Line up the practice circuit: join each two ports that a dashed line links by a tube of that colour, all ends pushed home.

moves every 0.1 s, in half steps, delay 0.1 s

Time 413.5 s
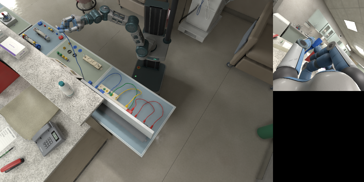C566 R368685448423479440438499579003t500473666i483500624m500496644r523500595e482722491

R499488479497494506500
R499494490
hold
hold
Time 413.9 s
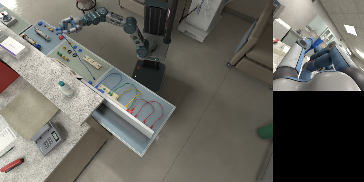C566 R367683443427476437435498576003t500473666i483500624m500496644r523500595e478723490

hold
hold
hold
hold
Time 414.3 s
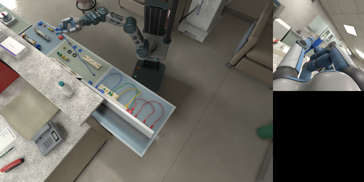C566 R367682443427475437435498576003t500473666i483500624m500496644r523500595e478723490

hold
hold
hold
hold
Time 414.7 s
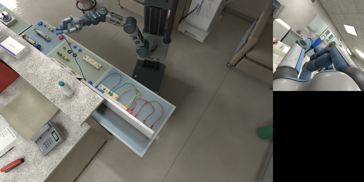C566 R367683443426475437435498576003t500473666i483500624m500496644r523500595e478723490

hold
hold
hold
hold
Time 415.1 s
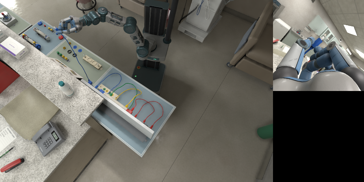C566 R367682443426475437435498576003t500473666i483500624m500496644r523500595e478723490

hold
hold
hold
hold
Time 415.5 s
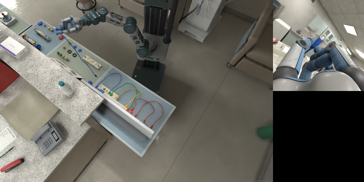C566 R367682443426475437435498576003t500473666i483500624m500496644r523500595e478723490

hold
hold
hold
hold
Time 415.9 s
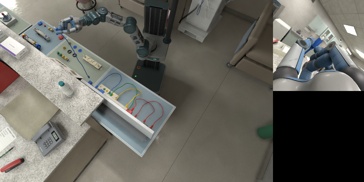C566 R367682443426475437435498576003t500473666i483500624m500496644r523500595e478723490

hold
hold
hold
hold
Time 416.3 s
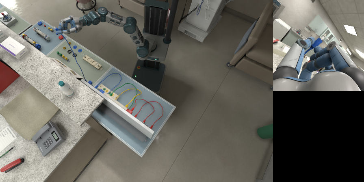C566 R367682443426475437435498576003t500473666i483500624m500496644r523500595e478723490

hold
hold
hold
hold
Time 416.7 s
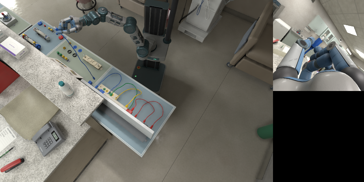C566 R367683443426475437435498576003t500473666i483500624m500496644r523500595e478723490

hold
hold
hold
hold
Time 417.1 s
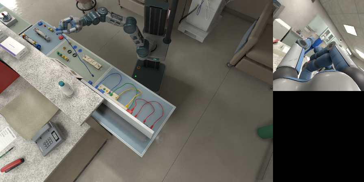C566 R367682443426475437435498576003t500473666i483500624m500496644r523500595e478723490

hold
hold
hold
hold
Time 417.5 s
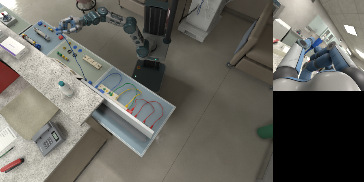C566 R367682443426475437435498576003t500473666i483500624m500496644r523500595e478723490

hold
hold
hold
hold
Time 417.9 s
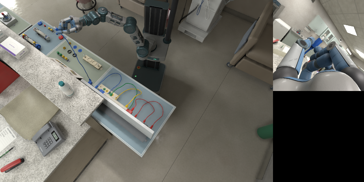C566 R367683443426475437435498576003t500473666i483500624m500496644r523500595e478723490

hold
hold
hold
hold
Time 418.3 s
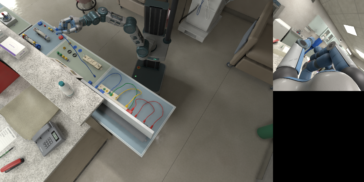C566 R367682443426475437435498576003t500473666i483500624m500496644r523500595e478723490

hold
hold
hold
hold
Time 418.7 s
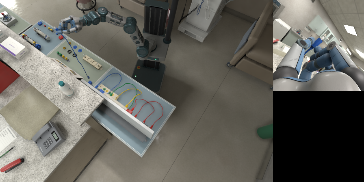C566 R367682443426475437435498576003t500473666i483500624m500496644r523500595e478723490

hold
hold
hold
hold
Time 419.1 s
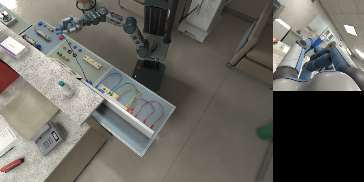C566 R367683443426475437435498576003t500473666i483500624m500496644r523500595e478723490

hold
hold
hold
hold
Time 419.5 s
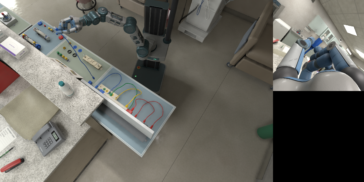C566 R367683443426475437435498576003t500473666i483500624m500496644r523500595e478723490

hold
hold
hold
hold
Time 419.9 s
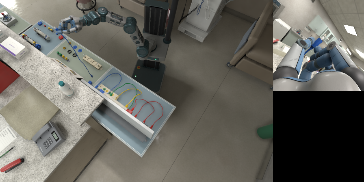C566 R367682443426475437435498576003t500473666i483500624m500496644r523500595e478723490

hold
hold
hold
hold
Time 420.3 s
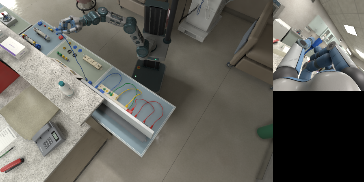C566 R367683443426475437435498576003t500473666i483500624m500496644r523500595e478723490

hold
hold
hold
R500502500
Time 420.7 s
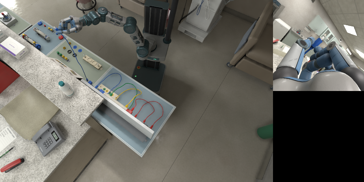C566 R367683443426475437435498576003t500473666i483500624m500496644r523500595e478723490

R499512499503500497500
R499524499506500495500
R497542497512498492500
R499558496516498488500
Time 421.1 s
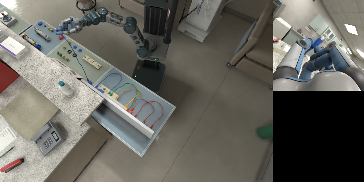C566 R367685443426478436435498576003t500473666i483500624m500496644r523500595e479723490

R500576497520498484500
R506588497523498481500
R517594500527498480500
R530594502532496478500
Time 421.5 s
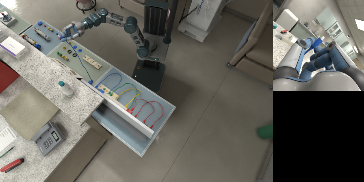C566 R367700442425494434434495575003t500473666i483500624m500496644r523500595e480723491

R545588507533496480500
R555584509533494480500
R561582509535494478500
R559584510533494477500
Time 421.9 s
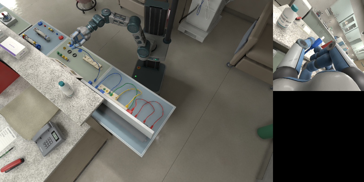C566 R376720443428520433430487571003t500473666i483500624m500496644r523500595e487721490

R561586509532494478500
R561586506530494477500
R562586499528492477500
R560588493526492475500
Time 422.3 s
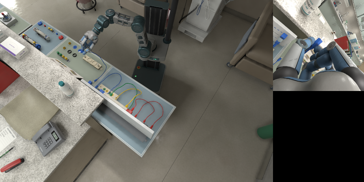C566 R389738445436544437425483564003t500473666i483500624m500495644r523500595e495719488

R558588483523490475500
R557588479521490475500
R556586475519490476500
R556586472518492475500
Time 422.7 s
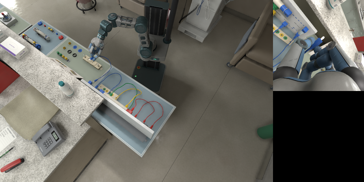C566 R402757443449564442419486556003t500473666i483500624m500495644r523500595e501719486

R555588470518492475500
R550588469518494475500
R541590462518496478500
R531590451515496481500
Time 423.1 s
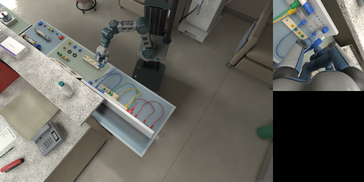C566 R413776437465578449414494550003t500473666i483500624m500495644r523500595e503719484

R516590444513498485500
R503588439512500489500e468522467
R501578431509502495500e470528460
R503566428506502497500
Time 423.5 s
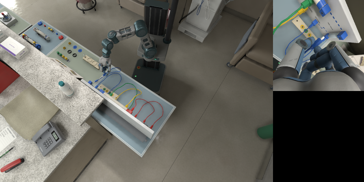C566 R417795426475586456412499548003t500473666i483500624m500495644r523500595e498722479

R502548432503502497500
R500534439501500499500
R501520452
R504512463
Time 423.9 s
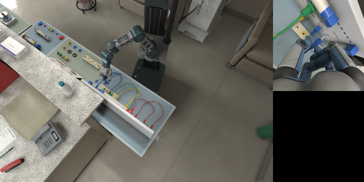C566 R418807412477589460413500549003t500473666i483500624m500495644r523500595e493727471

R502506482
hold
hold
hold
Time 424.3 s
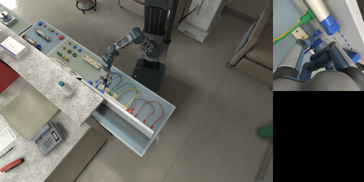C566 R419809407477588459413499549003t500473666i483500624m500495644r523500595e492728469

hold
R497500494501498501500
R493500490501496501500
R490500487503494500500
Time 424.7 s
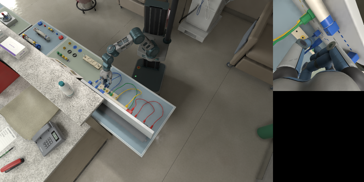C566 R418808407477588459412499548003t500473666i483500624m500495644r523500595e492728468

R492500488503494500500
R492500488
R495500489
R492500491
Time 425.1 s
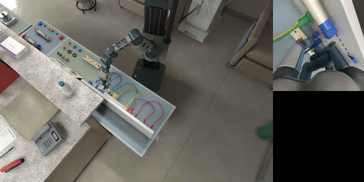C566 R417809404478589460411498545003t500473666i483500624m500495644r523500595e489730467

R493500493
R496500496
hold
hold
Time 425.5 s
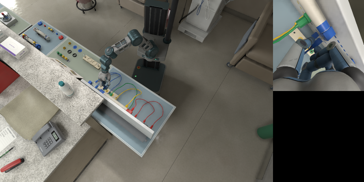C566 R416809403478589460411498545003t500473666i483500624m500495644r523500595e488730466

R496500496
R496500493
R493498490
R493498490
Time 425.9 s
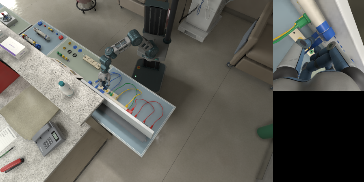C566 R415809403478589460411498545003t500473666i483500624m500495643r523500595e487731466

R495500491
hold
hold
hold
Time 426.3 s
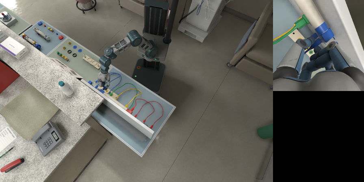C566 R415808402478589460411498545003t500473666i483500624m500495644r523500595e487731465

hold
Rt500507497m500507507
Rt500488498m500514508
Rm500516509
Rt500488497m500515507
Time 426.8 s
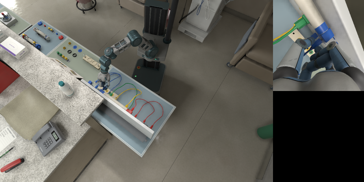C566 R415808401478589460411498545008t500473665i484500625m500500647r523500595e487731465

Rt500488496m500515506
Rt500493496m500515505
Rt500498497m500514504
Rt500503498m500508502
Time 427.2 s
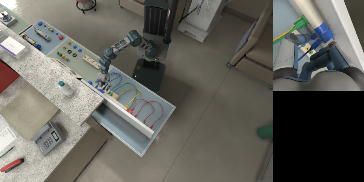C566 R415808401478589460411498545042t500457660i484500625m500518655r523500595e486731465

Rt500504498
hold
Rt500502499
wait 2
R507500510
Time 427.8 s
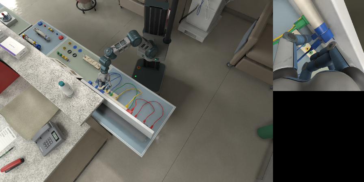C566 R415808401478589460411498545046t500461658i484500625m500526657r523500595e486731465

R515500519500502500500
R522500518496512498500
R522502509490522495500
R518504502487524495500
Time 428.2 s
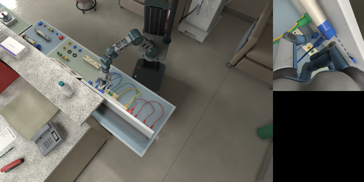C566 R417809404477589460412499548046t500461657i484500625m500526657r523500595e490729467

R513504499490522495500
R507502499494514497500
hold
hold
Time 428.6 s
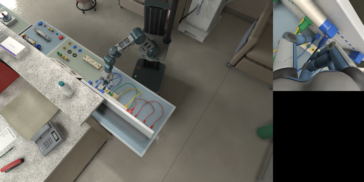C566 R420809404473586457420505560046t500461657i484500625m500526657r523500595e494728468

hold
hold
Rt500515503m500491501
Rt500512504
Rt500514503m500491501
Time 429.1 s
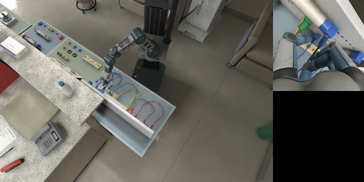C566 R420809404473586457421505560042t500463658i484500625m500525658r523500595e494728468

Rt500520497m500490499
Rt500519496m500489498
Rt500514496
Rt500506498m500494498
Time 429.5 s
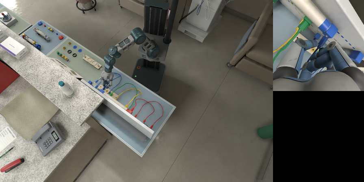C566 R420809404473586457420505560007t500487659i484500625m500513658r523500595e494728468

Rt500508496m500491496
Rt500511494m500488494
Rt500513492m500485491
Rt500515490m500483490
Rt500516489m500481489
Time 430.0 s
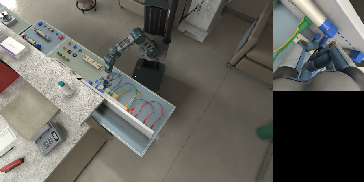C566 R420809404473586457420505560002t500490658i484500625m500511658r523500595e494728468

Rt500518488m500481489
R499498496
R499498490
R496498484
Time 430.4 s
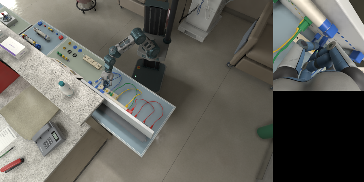C566 R420809404473587458421505560002t500490657i484500625m500511658r523500595e494728468

R495496483
R492494483
R489494483t500504500m500494498
R489496480t500506499m500491496
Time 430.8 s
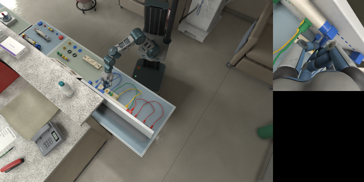C566 R420809402474587458421505561002t500490657i484500625m500511658r523500595e493728467

R493498484t500507499m500488494
R492496483t500509497m500484491
R489498480t500509495m500481489
R489498480t500510493
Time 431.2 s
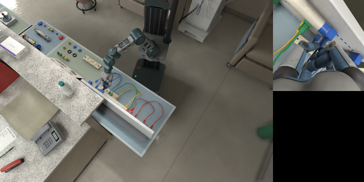C566 R420808402474587459421505561002t500492658i484500625m500512659r523500595e493729466

hold
R491498484
R493498490
R497498494
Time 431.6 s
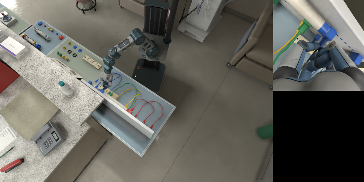C566 R420809402474587459421505561001t500491657i484500625m500511658r523500595e492729466

R499498499
R500498500
hold
R499498499
